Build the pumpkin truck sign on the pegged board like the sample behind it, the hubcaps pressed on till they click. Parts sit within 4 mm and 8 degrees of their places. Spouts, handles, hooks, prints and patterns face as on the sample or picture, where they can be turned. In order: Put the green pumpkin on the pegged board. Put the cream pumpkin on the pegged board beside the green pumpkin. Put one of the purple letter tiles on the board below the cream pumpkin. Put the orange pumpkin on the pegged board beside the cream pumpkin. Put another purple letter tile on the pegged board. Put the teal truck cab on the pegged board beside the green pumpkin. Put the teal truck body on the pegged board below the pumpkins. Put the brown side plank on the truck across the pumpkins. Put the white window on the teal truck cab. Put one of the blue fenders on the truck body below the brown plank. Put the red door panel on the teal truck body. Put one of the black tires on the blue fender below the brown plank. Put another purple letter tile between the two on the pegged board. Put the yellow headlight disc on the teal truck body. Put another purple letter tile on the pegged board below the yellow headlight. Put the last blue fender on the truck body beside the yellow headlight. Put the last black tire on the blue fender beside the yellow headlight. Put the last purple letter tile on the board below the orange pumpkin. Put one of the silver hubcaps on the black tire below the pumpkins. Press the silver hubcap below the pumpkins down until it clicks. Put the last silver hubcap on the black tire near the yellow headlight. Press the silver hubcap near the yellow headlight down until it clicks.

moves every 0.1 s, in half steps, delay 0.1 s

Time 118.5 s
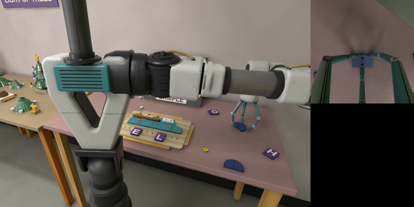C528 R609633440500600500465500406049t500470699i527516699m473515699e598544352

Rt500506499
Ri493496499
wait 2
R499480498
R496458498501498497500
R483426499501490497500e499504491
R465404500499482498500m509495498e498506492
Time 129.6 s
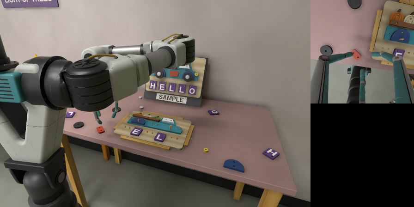C528 R437617438500600500578499437069t500459699i535520700m465520700e524536426

R489550505
R494536501
R497522499e499506498
Re501500497
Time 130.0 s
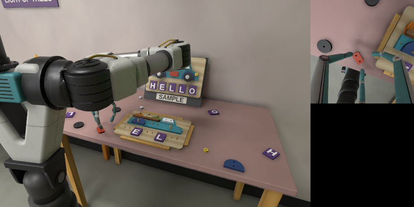C528 R434625439500600500588500452069t500459699i535520700m465520700e521541428

hold
hold
hold
R497510499
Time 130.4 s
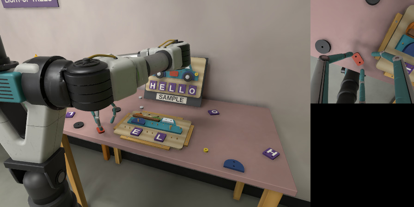C528 R434627439500600500588500452069t500459699i535520700m465520700e521541428

R496522500502500499500
R496530500
R497530499
R496522498
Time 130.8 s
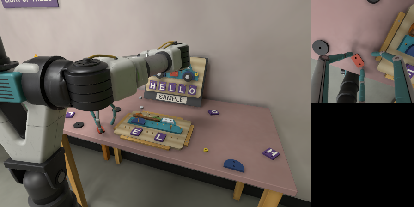C528 R434630440500600500588500452069t500459699i535520700m465520700e521542428

R499516498
hold
hold
hold
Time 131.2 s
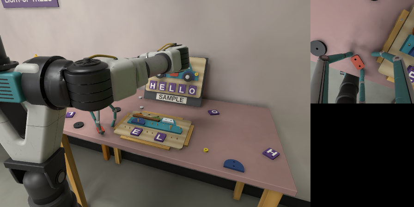C528 R434633440500600501588500452069t500459699i535520700m465520700e520544429

Rt500506500i495497500m505497500
Rt500511500i490494500m510494500
Rt500501500i497498500m503498500
Rt500503499i494497499m506496499
Rt500504499i498499499
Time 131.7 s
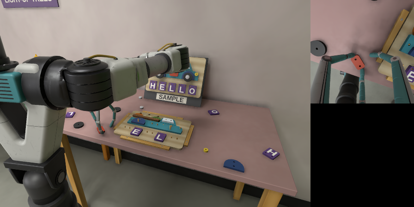C528 R434633440500600500588500452057t500465700i529517700m469518700e520544429

Rt500506499i495497499m507496499
hold
hold
Rm506495499
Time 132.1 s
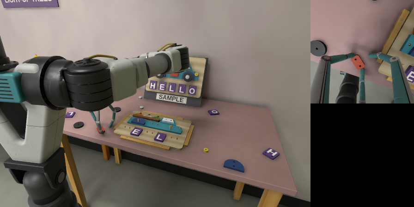C528 R434633440500600500588500452053t500466699i525514699m470519699e520544428

hold
hold
R499482498
R499462498500498500500
R509428499500490500500
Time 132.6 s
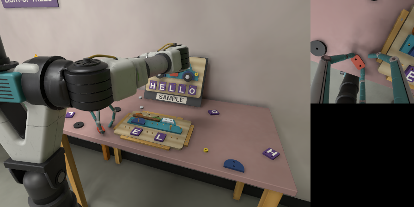C528 R434632440500600500588500452052t500466699i524514699m471519699e520544428

R526406501500480500500
R559408504500472500500m504493499
R592428505499466498500
R618456505499464498500e594480393
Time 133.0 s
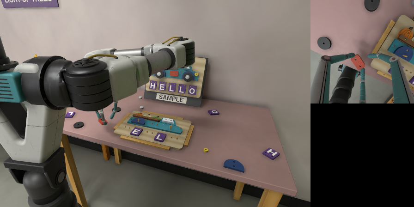C528 R440619440500600501592500462052t500466699i524514699m471519699e525538425

R633476508499464498500e596492381
R641490508500464500500e590502370
R642496510500464500500e580510370
R642496510500462500500e570510369
